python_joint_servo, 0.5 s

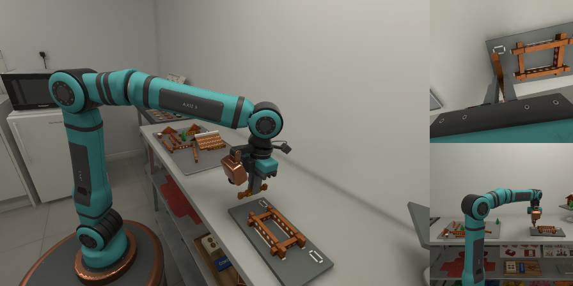R joints 64 2 96 1 82 140, 336 -549 97, 1 0 -100, -40 -92 -1, 11. Camera -132 -738 473, 73 54 -42, 62 -79 5
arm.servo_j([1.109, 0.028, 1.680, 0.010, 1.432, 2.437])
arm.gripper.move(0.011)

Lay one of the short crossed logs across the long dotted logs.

arm.servo_j([1.168, 0.098, 1.641, 0.002, 1.396, 2.411])
arm.gripper.move(0.000)
